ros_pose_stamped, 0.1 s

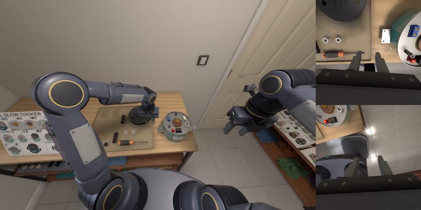R 282 -263 1222, 0 0 -100, 0 -100 0, 48. L 420 99 1028, 0 0 -100, 6 -100 0, 34. Base. Camera 51 8 1593, 67 7 -74, 11 -99 0
right_pose: {position: {x: 0.2822, y: -0.2633, z: 1.2224}, orientation: {x: -1.000, y: 0.000, z: 0.001, w: 0.001}}
right_gripper: {position: 0.0477}
left_pose: {position: {x: 0.4200, y: 0.0993, z: 1.0280}, orientation: {x: 1.000, y: 0.028, z: 0.001, w: 0.001}}
left_gripper: {position: 0.0345}
base: {forward: 0.0000, left: 0.0000, turn_left: 0.000}

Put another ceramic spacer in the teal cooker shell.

right_pose: {position: {x: 0.2822, y: -0.2631, z: 1.2225}, orientation: {x: -1.000, y: 0.000, z: 0.001, w: 0.001}}
left_pose: {position: {x: 0.4158, y: 0.1465, z: 1.0054}, orientation: {x: 1.000, y: 0.027, z: 0.001, w: -0.002}}
base: {forward: 0.0000, left: -0.0002, turn_left: 0.000}
